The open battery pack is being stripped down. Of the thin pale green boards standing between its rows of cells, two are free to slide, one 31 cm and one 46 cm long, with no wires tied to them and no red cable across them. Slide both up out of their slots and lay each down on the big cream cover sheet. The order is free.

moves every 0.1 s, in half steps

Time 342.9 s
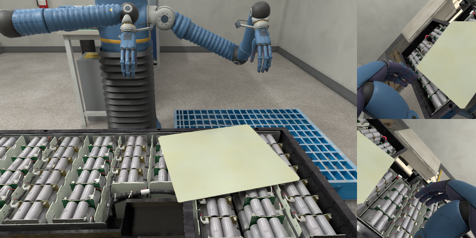C529 R453582511500600500502500400116t515473639i523611642m506611642r489611637e328537526 L589581529500600500498500600116t515527639i523389642m506389642r489389637e599601648

R498496501 L498496501
R491504496498504501500t500503501i500496500m500496500r500496500 L485502494498504501500t500497501i500504500m500504500r500504500
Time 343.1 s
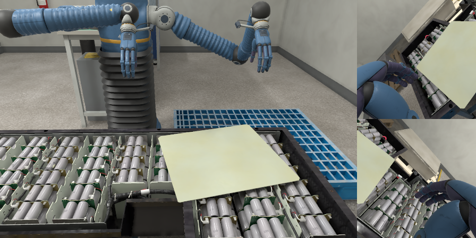C529 R453582510500600500502500400116t515473639i523610642m506611642r489611637e328537526 L589581528500600500498500600116t515527639i523389642m506389642r489389637e599601648

R481514483498512501500t500506502i500493500m500493500r500493500 L466510484498512501500t500494502i500507500m500507500r500507500
R468528467497524502500t500509502i500491500m500490500r500490500 L443522467497522502500t500491502i500510500m500510500r500510500
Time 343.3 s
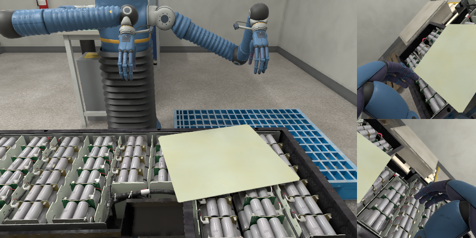C529 R450584508499600499496499400112t515478640i523605642m506605642r490606637e327538526 L585583526500600500504500600112t515522640i523395642m506395642r489394637e599601647

R456540454495532503500t500510501i500490500m500490500r500490500 L424532453496532505500t500490501i500510500m500510500r500510500
R450548447494536506500t500508503i500490500m500490500r500490500e496508500 L412540448496536505500t500492503i500510500m500510500r500510500
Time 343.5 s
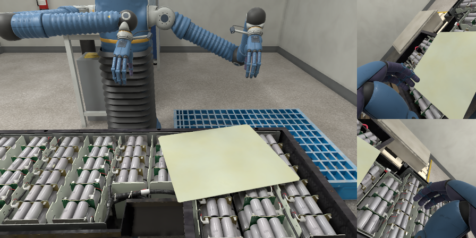C529 R446589502498600498483497401098t515485641i523598642m506598642r490599637e326540526 L576587520498600499516502599098t515515641i523402642m506402642r490401637e599602645

R448548447494538506500t500509501i500490500m500490500r500490500e503482501 L409540447496536505500t500492501i500510500m500510500r500510500
R449544448494538506500t500511500i500490500m500489500r500490500e504452503 L409540447494536506500t500489500i500510500m500511500r500510500
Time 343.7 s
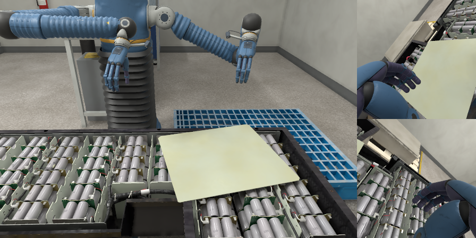C529 R440595496495600496470495405086t515491643i523591642m506592642r490592637e326538527 L567592515497600498529503596086t515510643i523409642m506409642r490408637e598602641

R448548447494538506500t500512499i500489500m500489500r500489500e512466500 L409540447495538507500t500495498i500511500m500511500r500511500
R448546444494538506500t500503499i500489500m500489500r500489500e518470499 L410538445494538506500t500497499i500511500m500511500r500511500
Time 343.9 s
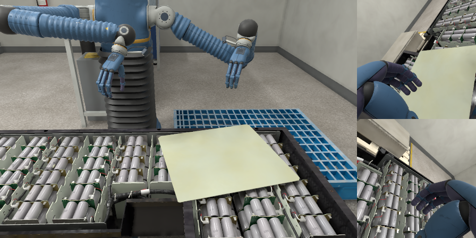C529 R435600490492600495457492410072t515497643i523584642m506584642r490585637e326533527 L558596509494600497542505591075t515506642i523416642m506416642r490415637e596605635

R449550446494538506500t500503500i500489500m500490500r500490500e521480497 L409542443494536506500t500495500i500510500m500510500r500510500
R449546446493538504500t500504498i500490500m500490500r500490500e524476498 L408540446494536506500i500510500m500510500r500510500e453550428
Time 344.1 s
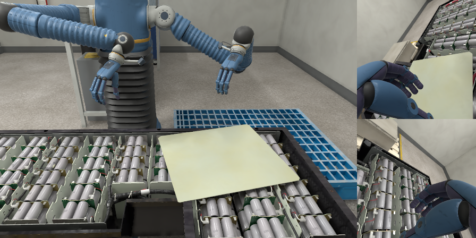C529 R429606484490599494445489417066t515496643i523577642m506577642r490578637e327531527 L548601502492600496553508584067t515504643i523423642m506423642r490422637e592608628

R449546446493538504500t500507499i500490500m500490500r500490500e528484496 L409540447495538507500t500492500i500510500m500510500r500510500
R449548446494538506500t500506501i500490500m500490500r500489500e534486495 L409540447494538506500t500493501i500511500m500511500r500511500
